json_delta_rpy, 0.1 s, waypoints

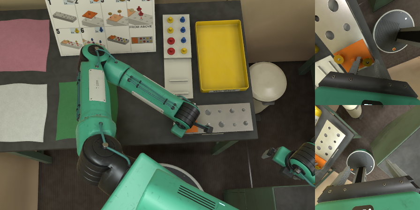R 398 -215 1094, 0 0 -100, 0 -100 0, 110. L 354 135 922, -1 0 -100, -100 -2 1, 42. Base. Camera 88 72 2221, 21 15 -97, 57 -82 0

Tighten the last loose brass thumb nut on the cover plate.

{"right": {"position": {"x": -0.1, "y": 0.1, "z": 0.1}, "rotation": {"roll": 0.0, "pitch": -0.1, "yaw": 0.0}}, "left": {"position": {"x": -0.4, "y": 0.4, "z": 0.7}, "rotation": {"roll": 0.0, "pitch": -0.1, "yaw": -0.7}}, "base": {"forward": -0.3, "left": -0.5, "turn_left": 0.0}}
